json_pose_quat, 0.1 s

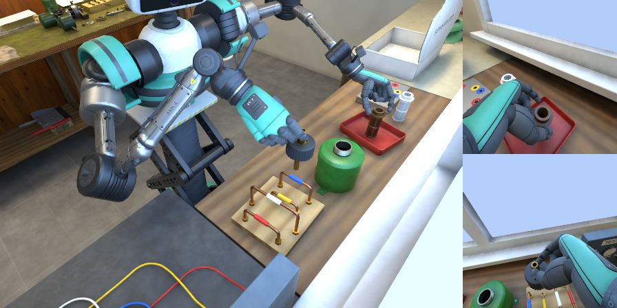R 551 -67 1147, 29 60 -74, 90 -43 1, 3, tips 16 35 124, 16 60 125, 7 45 62, -10 43 56, -22 42 51. L 560 383 958, 51 -38 -77, -61 -79 -1, 34, tips 15 -13 124, 15 -80 126, 6 -43 70, -10 -40 60, -21 -40 55. Base. Camera 796 -479 1544, -53 49 -69, 71 70 -6
{"right": {"position": [0.551, -0.067, 1.147], "rotation": [0.188, -0.789, -0.499, -0.305], "gripper": 0.003, "thumb": [0.016, 0.035, 0.124], "index": [0.016, 0.060, 0.125], "middle": [0.007, 0.045, 0.062], "ring": [-0.010, 0.043, 0.056], "little": [-0.022, 0.042, 0.051]}, "left": {"position": [0.560, 0.383, 0.958], "rotation": [0.105, 0.890, -0.307, 0.321], "gripper": 0.034, "thumb": [0.015, -0.013, 0.124], "index": [0.015, -0.080, 0.126], "middle": [0.006, -0.043, 0.070], "ring": [-0.010, -0.040, 0.060], "little": [-0.021, -0.040, 0.055]}, "base": [0.000, 0.000, 0.000]}

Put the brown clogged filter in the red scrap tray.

{"right": {"position": [0.551, -0.067, 1.148], "gripper": 0.000, "thumb": [0.017, 0.048, 0.120], "index": [0.018, 0.045, 0.120], "middle": [0.007, 0.046, 0.062]}, "left": {"position": [0.560, 0.383, 0.959], "gripper": 0.032, "thumb": [0.015, -0.014, 0.124], "middle": [0.006, -0.044, 0.073], "ring": [-0.010, -0.041, 0.063], "little": [-0.021, -0.040, 0.057]}}
